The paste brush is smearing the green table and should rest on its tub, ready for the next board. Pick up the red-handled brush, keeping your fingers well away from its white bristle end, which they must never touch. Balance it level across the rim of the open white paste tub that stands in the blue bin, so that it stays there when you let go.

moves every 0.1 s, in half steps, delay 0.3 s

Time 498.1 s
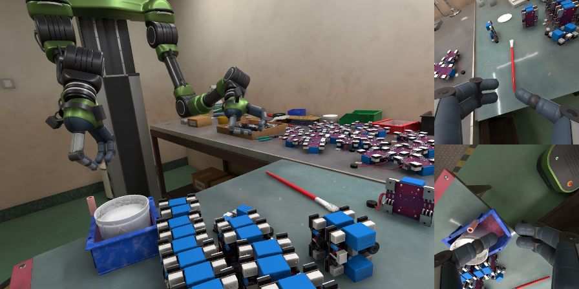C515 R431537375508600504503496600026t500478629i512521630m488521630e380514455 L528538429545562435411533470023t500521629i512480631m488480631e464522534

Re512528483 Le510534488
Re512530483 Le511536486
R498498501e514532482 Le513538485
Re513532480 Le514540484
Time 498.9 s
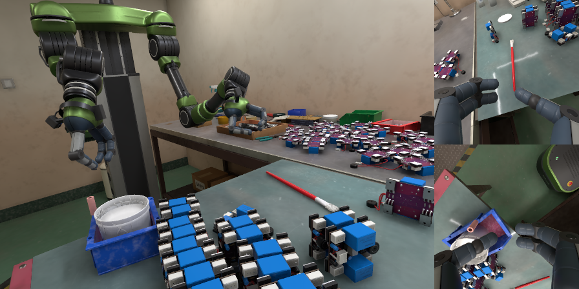C515 R431537375508600504503496600026t500478629i512521630m488521630e383525451 L528538429545562435411533470023t500521629i512480631m488480631e467534530

Re515530480 Le515538481
Re515528480 Le517536481
Re515528480 Le517534481
Re515526480 Le517534481
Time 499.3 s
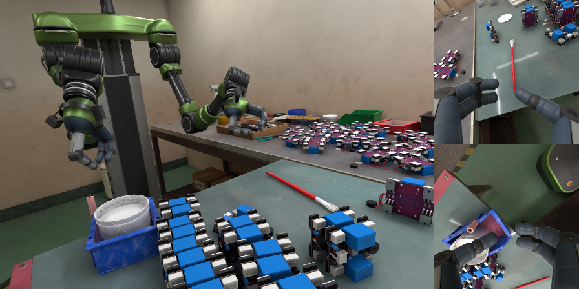C515 R431537375508600504503496600026t500478629i512521630m488521630e386532447 L528538429545562435411533470023t500521629i512480631m488480631e471543527

Re515526480 Le517534481
Re515524480 Le517532481
Re515524480 Le517530481
Re515522480 Le517530481
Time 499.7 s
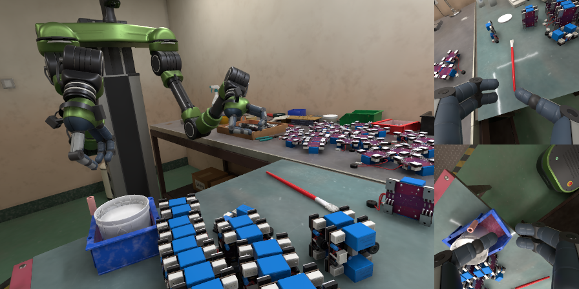C515 R431537375508600504503496600026t500478629i512521630m488521630e388536445 L528538429545562435411533470023t500521629i512480631m488480631e473547524

Re515522480 Le519530480
Re515522480 L498500501e518530478
Re515522480 Le518530478
Re515520480 Le518528478
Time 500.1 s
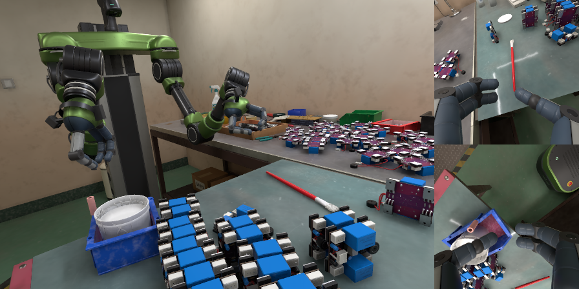C515 R431537375508600504503496600026t500478629i512521630m488521630e390540441 L528538429545562435411533470023t500521629i512480631m488480631e476553521

R498500501e512518483 Le515524481
Re509514487 Le513518485
Re508510489 Le510514488
R499500503e506508490 L499500503e509512491
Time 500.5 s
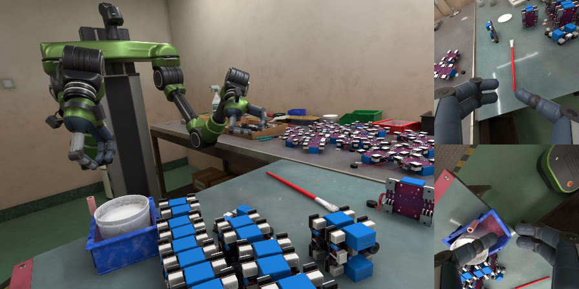C515 R431537375508600504503496600026t500478629i512521630m488521630e393544438 L528538429545562435411533470023t500521629i512480631m488480631e479558517

Re505508493 Le507510492
hold
Re505504496 Le505506496
hold
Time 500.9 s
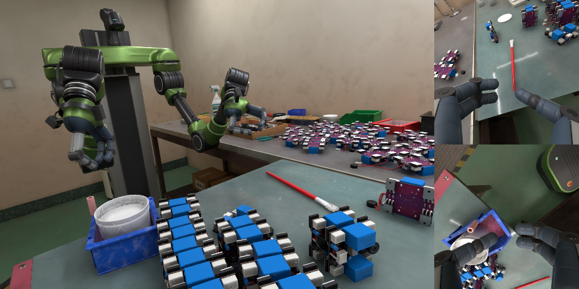C515 R431537375508600504503496600026t500478629i512521630m488521630e394547436 L528538429545562435411533470023t500521629i512480631m488480631e481561515

hold
L498500501
hold
hold
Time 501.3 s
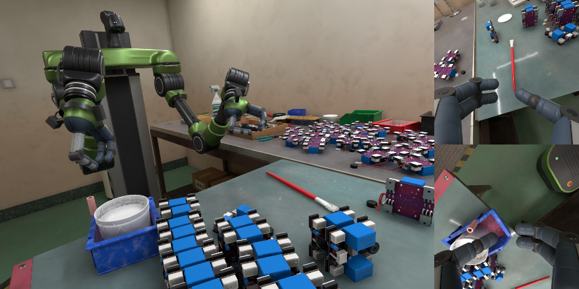C515 R431537375508600504503496600026t500478629i512521630m488521630e395547435 L528538429545561435411533470023t500521629i512480631m488480631e482562514

L507512483
L518524460
L532536429
L542540404
L549544390
L551544386
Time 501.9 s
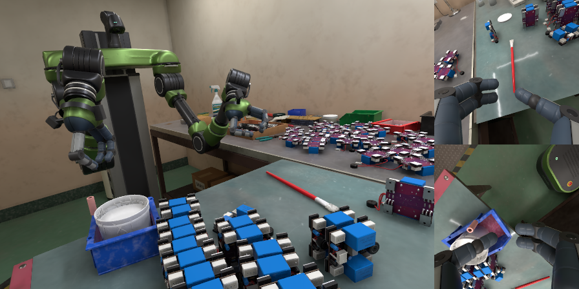C515 R431537375508600504503496600026t500478629i512521630m488521630e395547435 L530540425545562435411533470023t500521629i512480631m488480631e482561512

L551544386
L550544389
L546546398
L539546412
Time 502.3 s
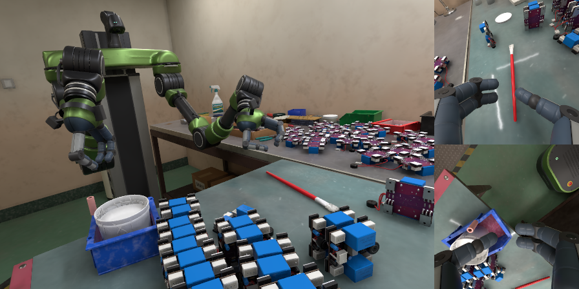C515 R431538375508600504503496600026t500478629i512521630m488521630e395548435 L538547408544562435410533470023t500521629i512480631m488480631e484554506

L528544435
L517538458
L507526479
hold
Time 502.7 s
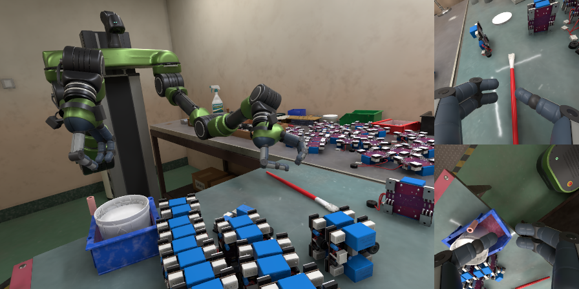C515 R431538375508600504503496600026t500478629i512521630m488521630e395548435 L547557388544562435410533470023t500521629i512480631m488480631e488538496

hold
hold
L499498503
hold
